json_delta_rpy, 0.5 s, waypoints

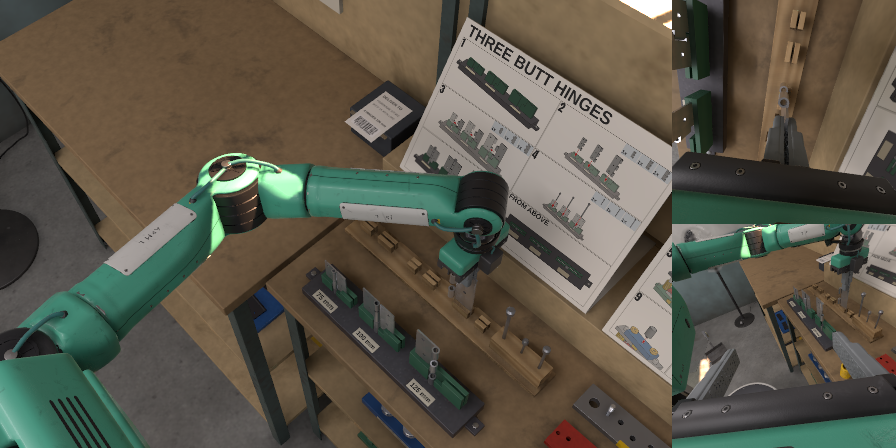R 374 -252 315, 22 90 -38, 96 -26 -5, 110. L 697 72 124, 0 0 -100, 100 5 0, 2. Base. Camera 174 -311 1227, 32 46 -83, 77 -64 -5

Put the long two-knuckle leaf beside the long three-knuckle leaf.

{"right": {"position": {"x": 0.0, "y": 0.1, "z": 0.0}}, "left": {"position": {"x": -21.3, "y": -2.9, "z": 43.8}, "grip": 0.00}, "base": {"forward": 0.0, "left": -0.1, "turn_left": 0.0}}
